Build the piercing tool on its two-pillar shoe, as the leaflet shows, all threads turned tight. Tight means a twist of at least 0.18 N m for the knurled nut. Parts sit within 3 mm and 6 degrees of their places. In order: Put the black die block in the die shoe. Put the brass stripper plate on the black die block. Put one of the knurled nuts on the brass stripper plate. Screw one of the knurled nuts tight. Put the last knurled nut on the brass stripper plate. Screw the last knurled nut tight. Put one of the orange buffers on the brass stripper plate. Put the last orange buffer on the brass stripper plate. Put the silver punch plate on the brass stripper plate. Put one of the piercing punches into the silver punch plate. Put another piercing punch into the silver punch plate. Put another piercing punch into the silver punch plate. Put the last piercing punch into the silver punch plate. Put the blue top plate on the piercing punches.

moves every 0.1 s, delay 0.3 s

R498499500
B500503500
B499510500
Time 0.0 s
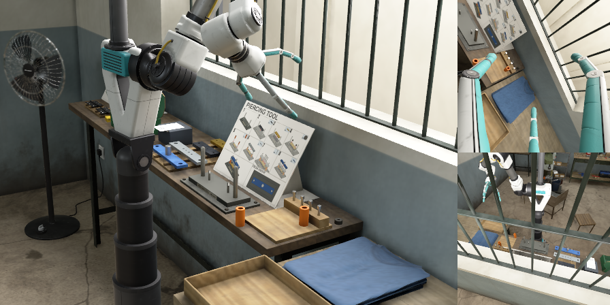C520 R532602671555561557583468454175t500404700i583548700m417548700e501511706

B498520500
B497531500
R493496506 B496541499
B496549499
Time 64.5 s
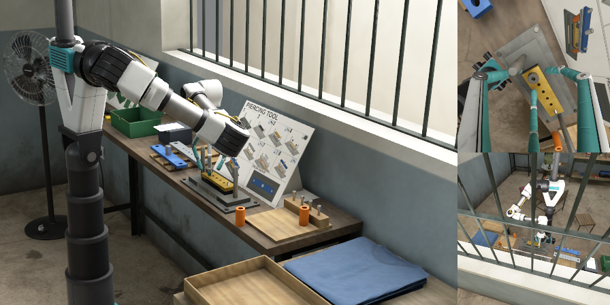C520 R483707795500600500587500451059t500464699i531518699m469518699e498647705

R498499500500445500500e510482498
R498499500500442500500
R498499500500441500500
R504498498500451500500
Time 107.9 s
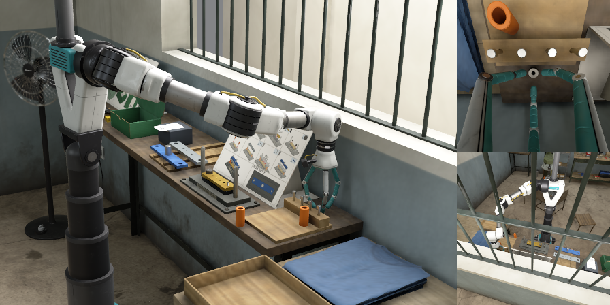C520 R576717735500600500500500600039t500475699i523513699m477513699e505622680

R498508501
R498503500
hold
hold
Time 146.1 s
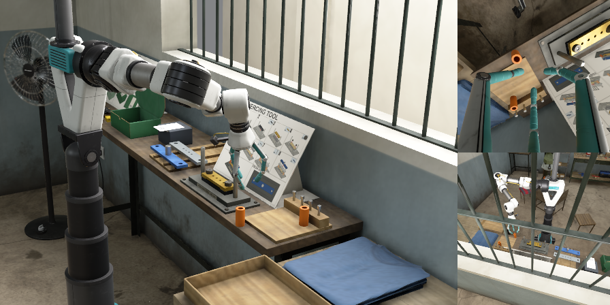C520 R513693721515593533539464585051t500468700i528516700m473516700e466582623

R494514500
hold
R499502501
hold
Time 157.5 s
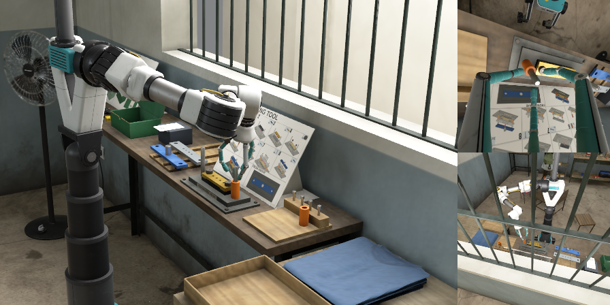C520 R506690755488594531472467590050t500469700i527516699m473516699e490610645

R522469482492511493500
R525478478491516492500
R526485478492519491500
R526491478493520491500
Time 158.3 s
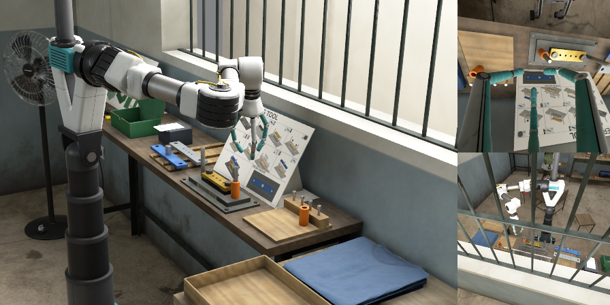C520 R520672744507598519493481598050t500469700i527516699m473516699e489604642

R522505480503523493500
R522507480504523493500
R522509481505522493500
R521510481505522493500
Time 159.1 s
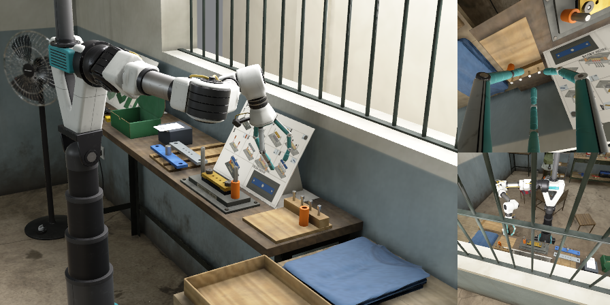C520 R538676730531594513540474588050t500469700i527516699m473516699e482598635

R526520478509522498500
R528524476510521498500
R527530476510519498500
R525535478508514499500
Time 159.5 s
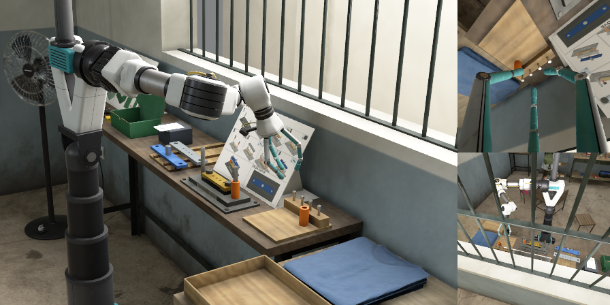C520 R547682723538592513560465572050t500469700i527516699m473516699e480596633

R518536483506509499500
R510533490
R504523496
hold
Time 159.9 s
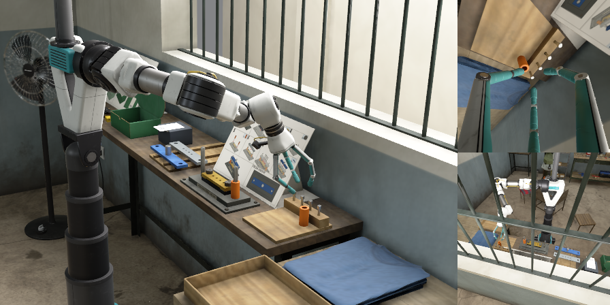C520 R557693715542590514573458554050t500469700i527516699m473516699e480596632

hold
hold
R498499500
hold
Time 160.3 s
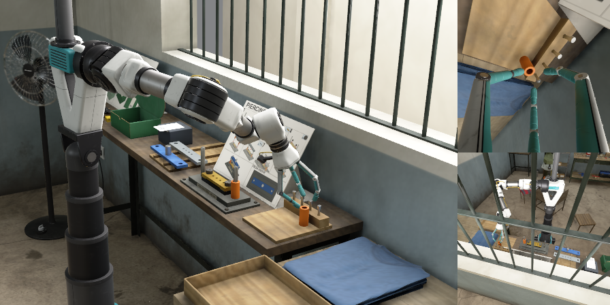C520 R559700713543589515574456552050t500469700i527516699m473516699e481598633

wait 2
R498505500
R497512500
R497518500
R498519499500500499500
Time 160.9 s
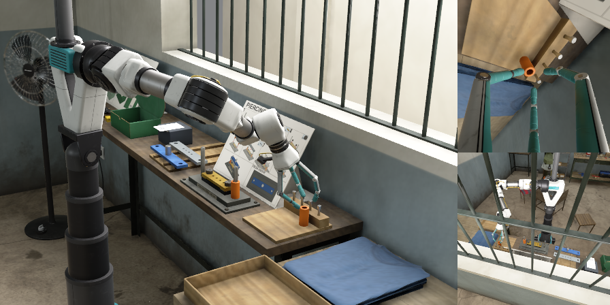C520 R559701713543589515574456551050t500469700i527516699m473516699e481598633

R498518499
R498515500
hold
hold
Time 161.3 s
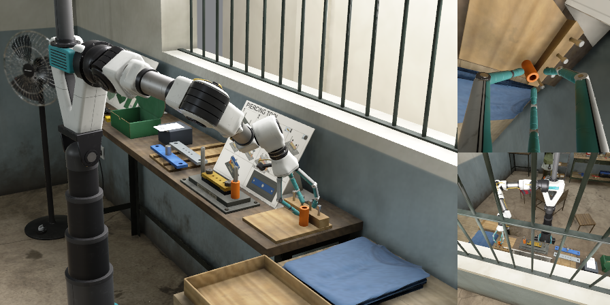C520 R559707713543589514574456551050t500469700i527516699m473516699e481601634

hold
R498499500
hold
hold
Rt500506500i495497500m504497500
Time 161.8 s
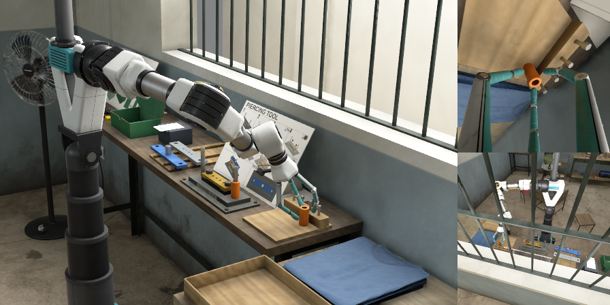C520 R559710713543589515573456551050t500469700i527516699m473516699e482603635

Rt500512500i491494500m509494500
Rt500512500i490494500m510494500
Rt500511500i490494500m510494500
Rt500506500i496498500m501500500
Rt500506498i492495497m509495497
Rt500513494i483489492m518489492
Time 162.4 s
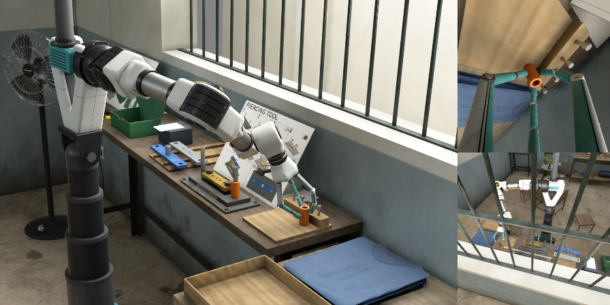C520 R559710713543589515573456551029t500480700i519511700m481511700e482603635

Rt500519492i475485489m526485489
hold
Ri476487490m524487491
Rt500517494
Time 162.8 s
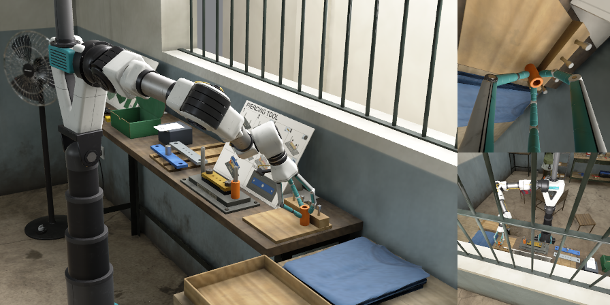C520 R559710713543589515573456551025t500483699i517510699m483510699e482603635

hold
R499494500
R499485500
R497473504
R492462509
R485456520
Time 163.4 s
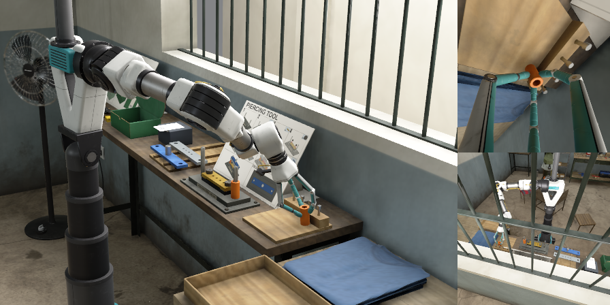C520 R559710713543589515573456551024t500484698i517510699m483510699e482602634

R476456531
R469460543499500501500
R464467550
R463473554
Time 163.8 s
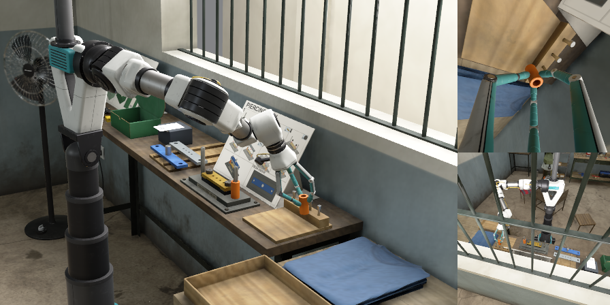C520 R556697717544589515573455551024t500484698i517510699m483510699e481598633

R462478556e520527524
R462480557500500501500e523531532
R462481557e524533538
R462483558499500502500e525536545
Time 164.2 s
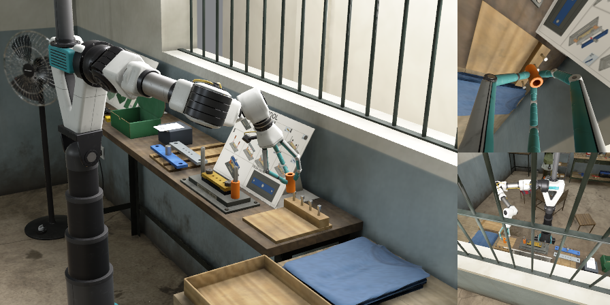C520 R545687733543589514574457552024t500484698i517510699m483510699e486606639

R462483558499500502500e525534551
R462481557499500502500
R461480556499500502500
R459479554499500503500
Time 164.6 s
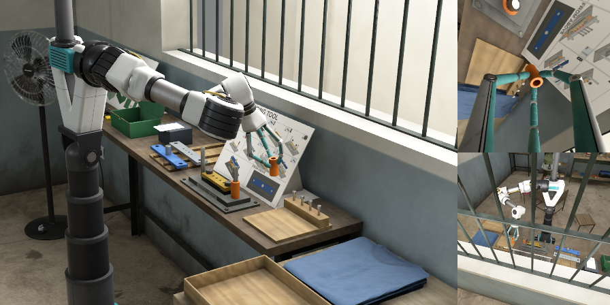C520 R532681753541590514575458552024t500484698i517510699m483510699e495619655

R455479551499500503500
R452481548499500503500e515507562
R448484545499500503500t500516495i475487490e516491559
R445488543e516476558
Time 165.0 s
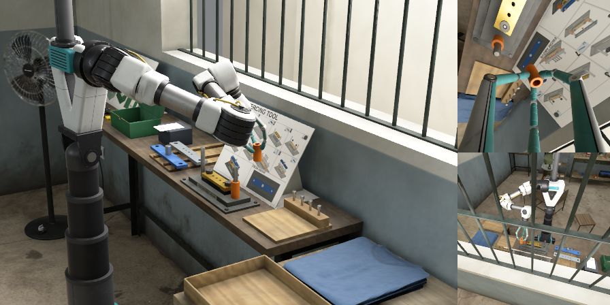C520 R519675772538591513576461552024t500484698i517510699m483510699e502628677

R443492541499500502500m525488491e515469556
R442497540499500502500e511465559
R443500539e507462560
R447502536e504461555
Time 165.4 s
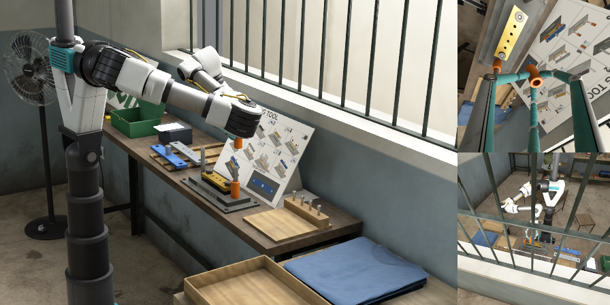C520 R502670787536593512577463552024t500484698i517510699m483510699e508623699

R454504531e500466548
R465506522500500501500e498481533
R478510513e497497518
R489510506e498504506
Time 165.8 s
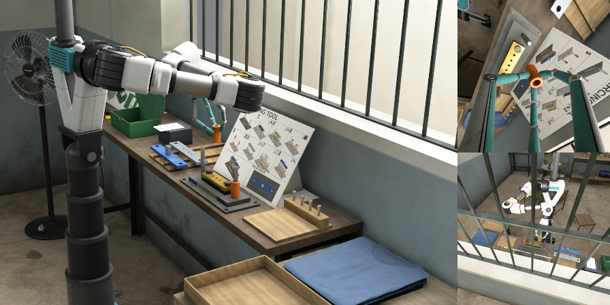C520 R484671801535593511577465553024t500484698i517510699m483510699e509610720

hold
R498502501
R498500500
hold
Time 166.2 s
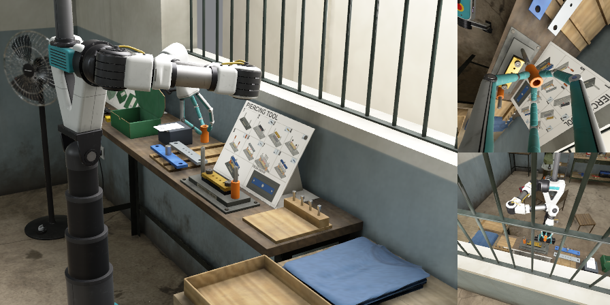C520 R477674805534593511578465553024t500484698i517510699m483510699e508610726

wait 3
R498501500500500501500
R497503499501500502500
R496505499501500503500
R496506499t500515495i474487489m525487490
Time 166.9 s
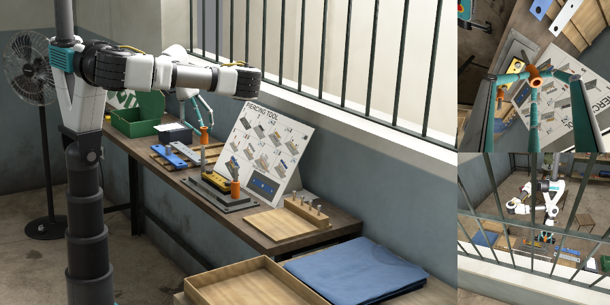C520 R477675805534593511578465553024t500484698i517510699m483510699e508610726

R496508499501500501500
R497509500
R498511500
R499512500
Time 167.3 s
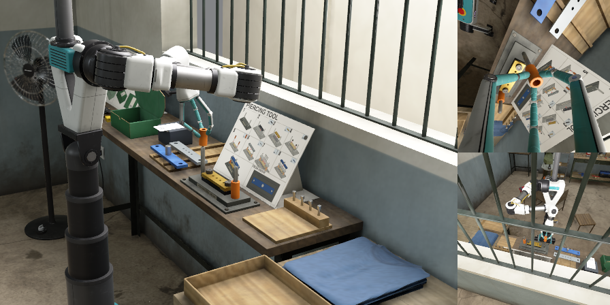C520 R476677805531594512579467552024t500484698i517510699m483510699e508612724

R498517500
R498522500
R498528500
R498533500e497517495
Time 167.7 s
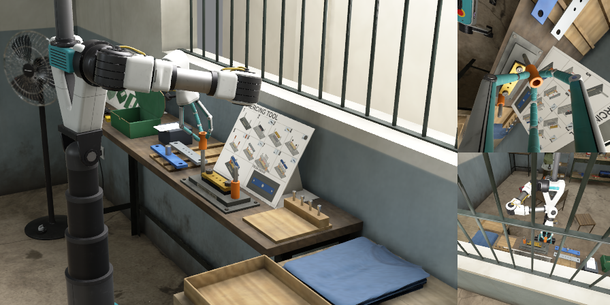C520 R475681805531594512579467552024t500484698i517510699m483510699e508615723

R499536500e497517494
R498537500e497517494
R499534500
R498531500
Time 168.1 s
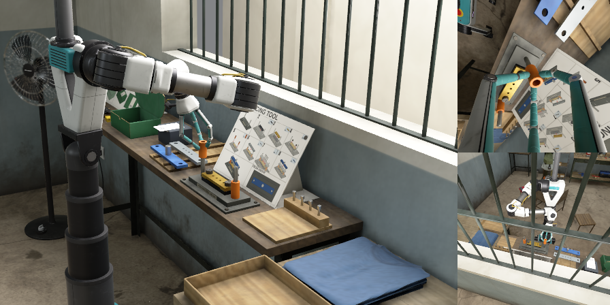C520 R475691805531594512579467552024t500484698i517510699m483510699e507620723

R498525500
R498519500
hold
hold
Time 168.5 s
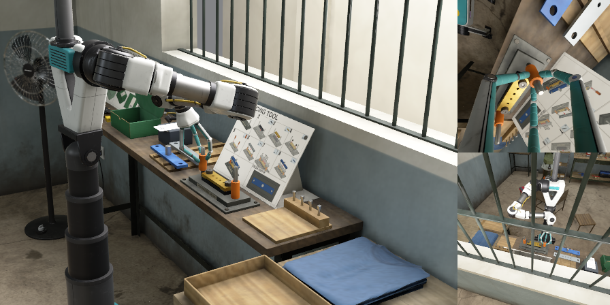C520 R476703805531594512579467552024t500484698i517510699m483510699e505626722

R498500500
hold
hold
R499500500t500507498i487494495m513494496
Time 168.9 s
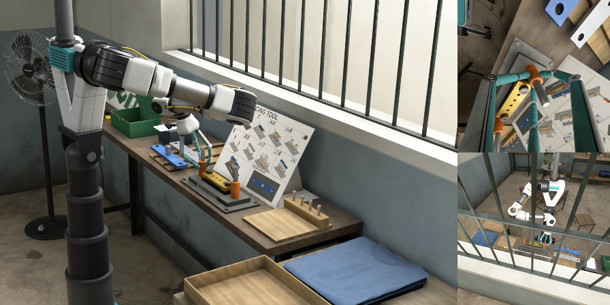C520 R475706805531594513579467552024t500484698i517510699m483510699e505628722

Rt500499500i500500501m500500501
Ri501500500m499500500
Rt500499500i501500500m499500500
Rt500498500i501501499m498501499
Rt500497500i502501500
Rt500490500i507504500m493504500
Rt500485500i511506500m488507500
Rt500482501i514508500m485508501
Rt500483500i515508500m485509500
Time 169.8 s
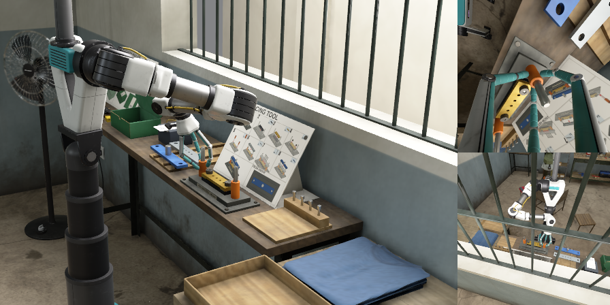C520 R475707805531594513579467552032t500479699i520512699m480512699e505628722

Rt500489500m491505500
hold
hold
hold
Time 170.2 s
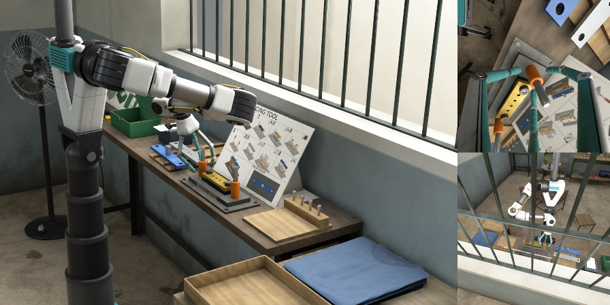C520 R475707805531594513579467552074t500457699i537522699m462522699e505628722

R498493501
R498483501
R499472501
R499464500e507479499
R499459500
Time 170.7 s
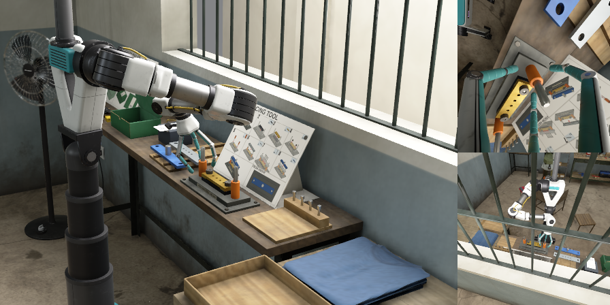C520 R475706805531594513579467552079t500454699i540523699m460523699e505627722

R499457500
R498457501
R498458502
R496459511501500502500
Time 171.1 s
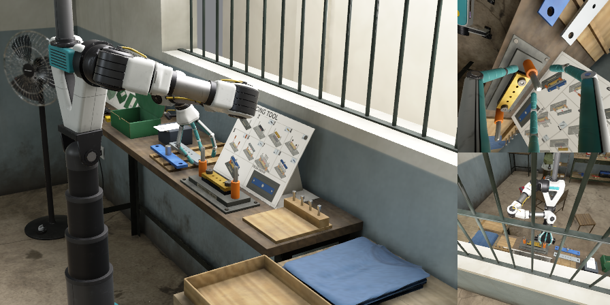C520 R476694805531594513579467552079t500454699i540523699m460523699e507620723

R494462526503499505500e501480512
R491471541507499507500e499486515
R488483553511499508500
R486498559512500509500
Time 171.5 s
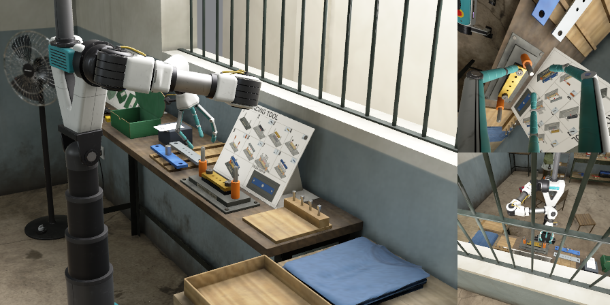C520 R475680807530594514579467552079t500454699i540523699m460523699e508614725

R486511561510500508500
R487521561506501508500
R487528560503501507500
R487532559498502507500e477514544
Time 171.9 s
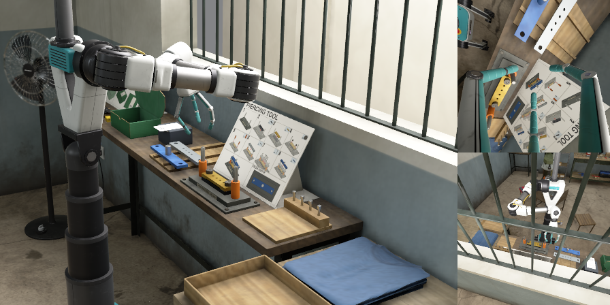C520 R471675825521595524582470549079t500454699i540523699m460523699e505615733

R488534559492502508500
R489535558487502509500
R490536556484501509500
R490537550484501508500
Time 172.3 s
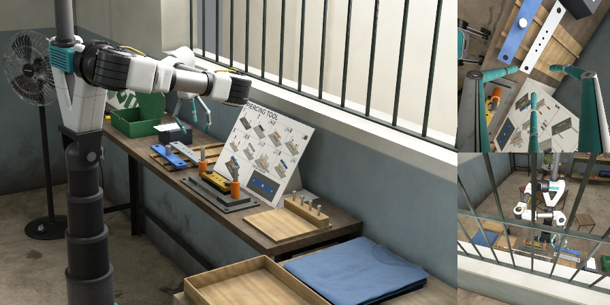C520 R467685846513596525585477547079t500454699i540523699m460523699e497620749

R491539540487501506500
R493538529491501504500
R496534516
R498525507
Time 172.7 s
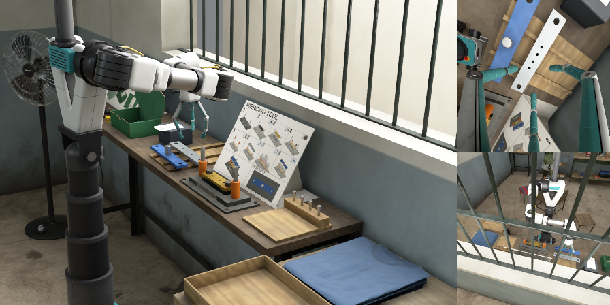C520 R463698863502600506587495549079t500454699i540523699m460523699e480622771

R500514501
hold
hold
R499500499
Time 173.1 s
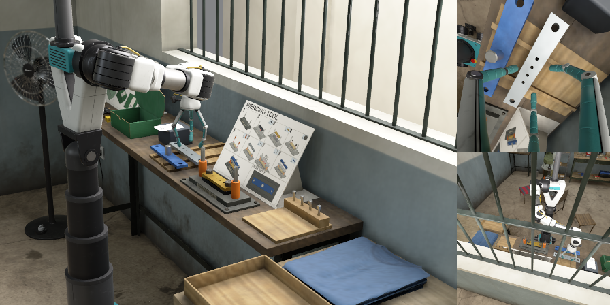C520 R462709869499600500588501548079t500454699i540523699m460523699e472625777

hold
hold
hold
hold
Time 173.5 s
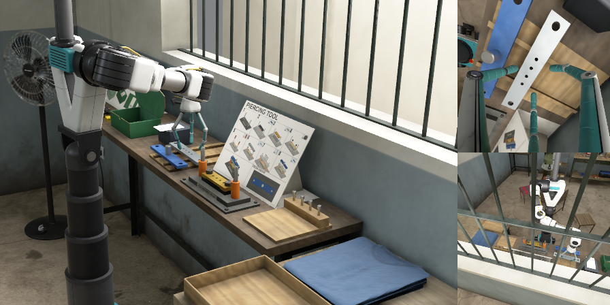C520 R462710868500600500588500548079t500454699i540523699m460523699e472626777

R499506499499500500500
R498512499
R498516499e492504504
R498515500
R499509500
hold
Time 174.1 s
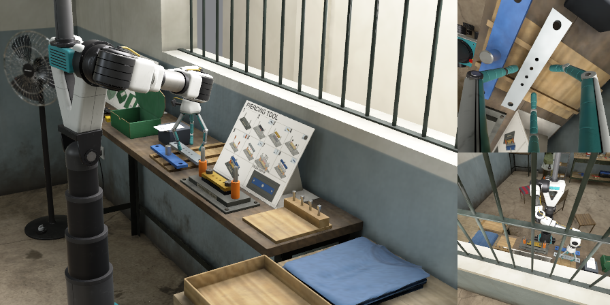C520 R462713868499600499588501548079t500454699i540523699m460523699e470627777

hold
hold
R499500500t500503500i498499500m502499500
R499501500t500508500i493496500m507496500
